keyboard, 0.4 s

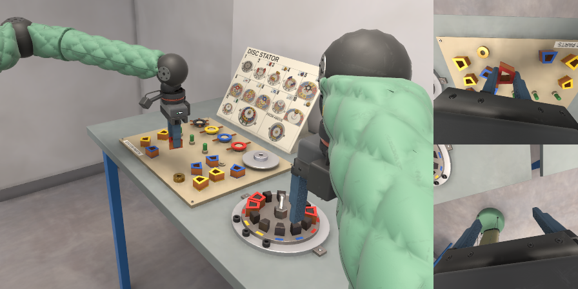R 149 313 382, 0 100 0, 57 0 -82, 110. L -115 482 1012, 0 100 0, -40 0 92, 31. Camera 1437, 1 44 90, 100 -2 0

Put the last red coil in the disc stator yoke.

R> d2 f1 w1 L> d83 r17 s71 q7 x10
